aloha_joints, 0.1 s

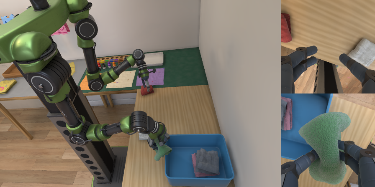R joints 5 -10 125 17 -79 155, 447 -223 212, 0 -1 -100, -93 -37 0, 21, tips 0 -19 144, 12 18 146, -12 20 146. L joints 23 -17 129 47 -108 103, 350 243 206, 2 -7 -100, 33 -94 7, 42, tips 0 30 145, 12 -29 147, -12 -29 147. Torso joints 758. Base. Camera 542 -756 1062, -18 73 -66, 98 9 -17
[0.409, -0.289, 2.247, 0.823, -1.889, 1.802, 0.33, 0.000, 0.030, 0.145, 0.012, -0.029, 0.147, -0.012, -0.029, 0.147, 0.092, -0.168, 2.181, 0.298, -1.376, 2.708, 0.16, 0.000, -0.019, 0.144, 0.012, 0.018, 0.146, -0.012, 0.020, 0.146, 0.758, 0.000, 0.000, 0.000]

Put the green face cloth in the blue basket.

[0.408, -0.289, 2.246, 0.823, -1.889, 1.802, 0.34, 0.000, 0.031, 0.145, 0.012, -0.029, 0.147, -0.012, -0.029, 0.147, 0.116, -0.139, 2.153, 0.348, -1.393, 2.642, 0.05, 0.000, -0.011, 0.142, 0.012, 0.012, 0.144, -0.012, 0.013, 0.144, 0.758, 0.000, 0.000, 0.000]
